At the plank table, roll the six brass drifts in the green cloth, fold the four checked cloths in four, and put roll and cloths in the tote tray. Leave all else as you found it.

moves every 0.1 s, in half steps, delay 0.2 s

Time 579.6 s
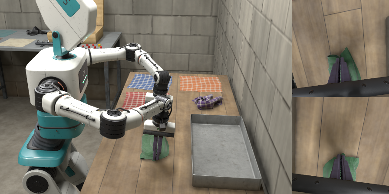C525 R513719568492600501401492509003e475644506 L513712622490599501599510491004e484635686

R500488502 L500498500500500498500
R500488502 L500498500
R502488502 L500496500500500498500
R502488504500500498500
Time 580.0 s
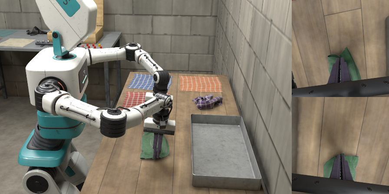C525 R513717568492600501401492509003e475643507 L513712622491600501599510491004e484635687

R500488502 L502498500
R500488502 L502498500500500498500
R500490502
R500490502 L500498500
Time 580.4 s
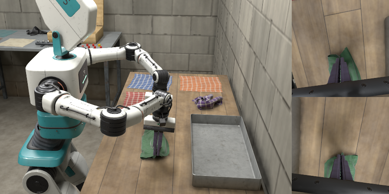C525 R513714569493600501401493509003e475641507 L513711622491600501599509491004e484634687

R500490502
R500490502 L500496498
R500490502 L500496498500500498500
hold
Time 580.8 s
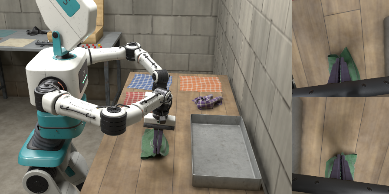C525 R513712569493600501401493509003e475641507 L513711622492600501599508491004e484634687

hold
R500500500
hold
R500500500500500498500
R496496500 L496496502500500498500
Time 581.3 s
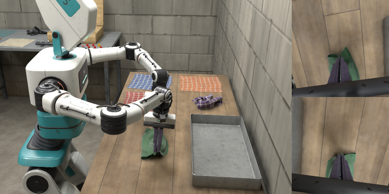C525 R513711569493600501401493509003e475640507 L513710621493600501599507491004e484634687

R494492499500500496500 L494494503500500496500
R492490497499500494500 L494492503499500494500
R492492497499500494500 L492492503499500494500
R492492499500500496500 L492492503500500496500
